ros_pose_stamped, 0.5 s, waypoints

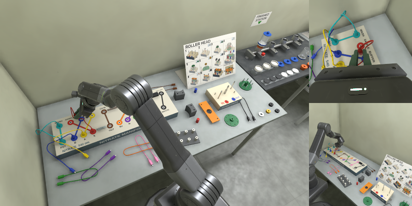R 740 214 119, 31 59 -74, 88 -47 -1, 14. Base. Camera 58 265 1009, 45 -40 -80, -61 -79 5
pose: {position: {x: 0.7397, y: 0.2140, z: 0.1189}, orientation: {x: -0.802, y: -0.479, z: -0.305, w: 0.186}}
gripper: {position: 0.0141}
base: {forward: 0.0000, left: 0.0000, turn_left: 0.000}

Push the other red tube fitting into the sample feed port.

pose: {position: {x: 0.7575, y: 0.2515, z: 0.0930}, orientation: {x: -0.800, y: -0.480, z: -0.308, w: 0.188}}
gripper: {position: 0.0002}
